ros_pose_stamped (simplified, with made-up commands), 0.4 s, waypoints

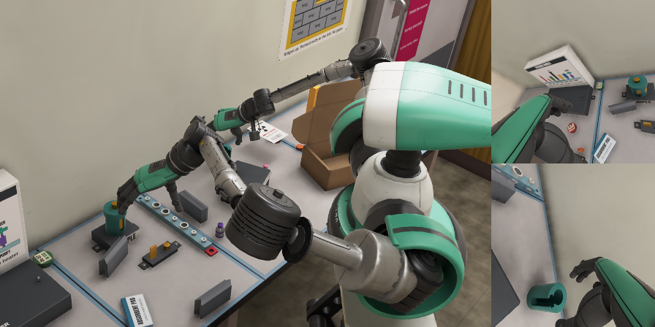R 348 -642 98, 0 -39 -92, 100 -1 0, 70, tips 15 4 125, 24 90 126, 6 90 125, -10 40 66, -21 39 60. L 489 -64 302, -1 -1 -100, -100 0 1, 96, tips 15 12 123, 21 -106 124, 4 -106 125, -13 -107 122, -28 -104 102. Base. Camera 345 1024 1220, -3 -81 -58, -100 -3 9
right_pose: {position: {x: 0.3476, y: -0.6416, z: 0.0979}, orientation: {x: 0.698, y: 0.688, z: -0.140, w: 0.140}}
right_gripper: {position: 0.0703}
right_thumb: {thumb_x: 0.0152, thumb_y: 0.0043, thumb_z: 0.1246}
right_index: {index_x: 0.0239, index_y: 0.0895, index_z: 0.1257}
right_middle: {middle_x: 0.0062, middle_y: 0.0897, middle_z: 0.1253}
right_ring: {ring_x: -0.0102, ring_y: 0.0401, ring_z: 0.0662}
right_little: {little_x: -0.0209, little_y: 0.0392, little_z: 0.0596}
left_pose: {position: {x: 0.4893, y: -0.0637, z: 0.3016}, orientation: {x: 0.706, y: -0.708, z: 0.001, w: 0.005}}
left_gripper: {position: 0.0960}
left_thumb: {thumb_x: 0.0151, thumb_y: 0.0120, thumb_z: 0.1231}
left_index: {index_x: 0.0211, index_y: -0.1057, index_z: 0.1242}
left_middle: {middle_x: 0.0040, middle_y: -0.1062, middle_z: 0.1253}
left_ring: {ring_x: -0.0125, ring_y: -0.1069, ring_z: 0.1215}
left_little: {little_x: -0.0281, little_y: -0.1044, little_z: 0.1022}
base: {forward: 0.0000, left: 0.0000, turn_left: 0.000}

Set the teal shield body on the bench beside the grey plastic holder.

right_pose: {position: {x: 0.3473, y: -0.6413, z: 0.0576}, orientation: {x: 0.698, y: 0.688, z: -0.140, w: 0.139}}
right_thumb: {thumb_x: 0.0152, thumb_y: 0.0053, thumb_z: 0.1246}
right_index: {index_x: 0.0238, index_y: 0.0886, index_z: 0.1257}
right_middle: {middle_x: 0.0061, middle_y: 0.0890, middle_z: 0.1253}
right_ring: {ring_x: -0.0104, ring_y: 0.0402, ring_z: 0.0661}
right_little: {little_x: -0.0207, little_y: 0.0394, little_z: 0.0592}
left_pose: {position: {x: 0.4893, y: -0.0636, z: 0.3016}, orientation: {x: 0.706, y: -0.708, z: 0.001, w: 0.005}}
base: {forward: 0.0000, left: 0.0001, turn_left: 0.000}
